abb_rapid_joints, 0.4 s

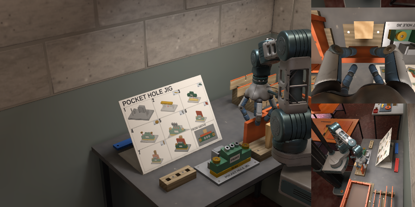R joints -53 88 2 123 0 56 -73, 404 -42 137, -1 0 -100, 79 62 0, 57, tips 0 -37 157, 39 0 157, 0 38 157, -39 0 157. Torso joints 576. Base. Camera -401 1237 926, 67 -60 -44, -68 -73 -4
MoveAbsJ [-52.7,88.2,1.5,122.6,0.0,56.3,-73.5], vmax, fine, tool0;
g_MoveTo 56.8;
Set_thumb [0.0,-37.4,157.2];
Set_index [38.5,0.0,157.3];
Set_middle [0.0,38.4,157.3];
Set_ring [-38.9,0.0,157.4];
Set_torso [576.1];
Set_base [0.0,0.0,0.0];

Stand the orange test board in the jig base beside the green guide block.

MoveAbsJ [-52.9,88.2,2.0,123.4,0.2,54.7,-73.2], vmax, fine, tool0;
g_MoveTo 56.0;
Set_thumb [0.0,-36.6,157.2];
Set_index [36.7,0.0,157.2];
Set_middle [0.0,37.5,157.7];
Set_ring [-37.2,0.0,157.3];
